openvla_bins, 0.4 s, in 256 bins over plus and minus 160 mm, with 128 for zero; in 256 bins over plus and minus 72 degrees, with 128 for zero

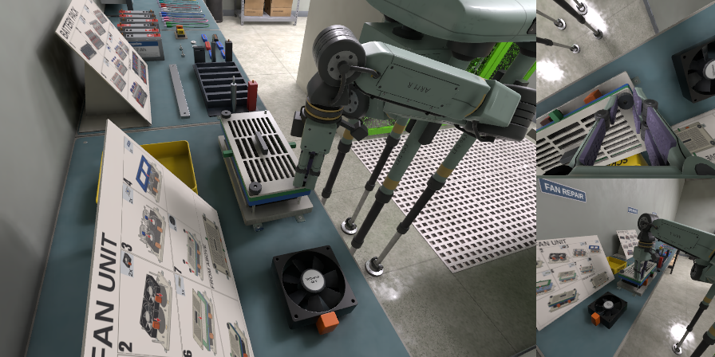R 79 -8 590, -10 71 70, -17 68 -71, 23. Base. Camera 513, 9 -71 -70

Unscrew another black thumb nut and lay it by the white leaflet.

128 127 127 122 167 167 81 128 128 128
